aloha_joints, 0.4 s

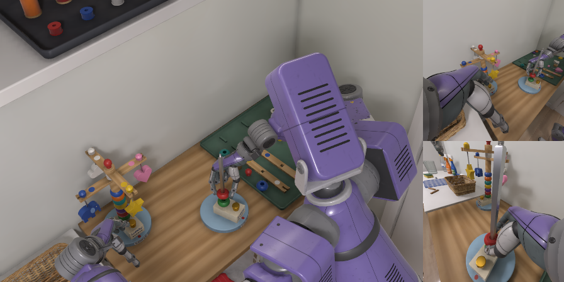R joints 86 55 -78 125 62 -46 57, 420 -35 105, -22 43 -88, 90 43 -1, 20, tips 16 22 124, 14 70 125, 6 45 63, -10 43 56. L joints 103 86 -68 98 127 -73 -9, 423 323 267, -25 -43 -87, -87 50 0, 96, tips 15 12 123, 21 -106 124, 4 -106 125, -13 -107 122. Torso joints 458. Base. Camera -219 680 1344, 47 -50 -72, -77 -63 -6
[1.805, 1.500, -1.195, 1.715, 2.220, -1.270, -0.161, 1.00, 0.015, 0.012, 0.123, 0.021, -0.106, 0.124, 0.004, -0.106, 0.125, -0.013, -0.107, 0.122, 1.503, 0.961, -1.364, 2.174, 1.088, -0.801, 0.988, 0.21, 0.016, 0.022, 0.124, 0.014, 0.070, 0.125, 0.006, 0.045, 0.063, -0.010, 0.043, 0.056, 0.458, 0.000, 0.000, 0.000]

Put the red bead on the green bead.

[1.805, 1.500, -1.195, 1.715, 2.220, -1.270, -0.161, 1.00, 0.015, 0.012, 0.123, 0.021, -0.106, 0.124, 0.004, -0.106, 0.125, -0.013, -0.107, 0.122, 1.453, 0.950, -1.379, 2.148, 1.034, -0.766, 0.984, 0.06, 0.017, 0.034, 0.121, 0.016, 0.059, 0.123, 0.006, 0.045, 0.063, -0.010, 0.043, 0.056, 0.459, 0.000, 0.000, 0.000]
